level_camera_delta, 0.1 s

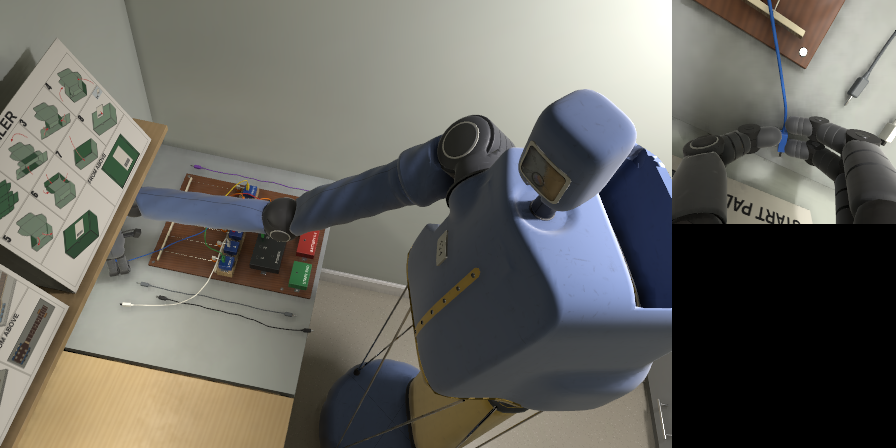R -491 1539 815, 0 100 0, 28 0 -96, 3, tips 0 -14 159, 15 11 160, -15 11 160. Base. Camera 1557, 10 83 55, 99 -12 0

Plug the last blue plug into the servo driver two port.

R501493501500500500497t500505498i500496498m500497498 B500500500
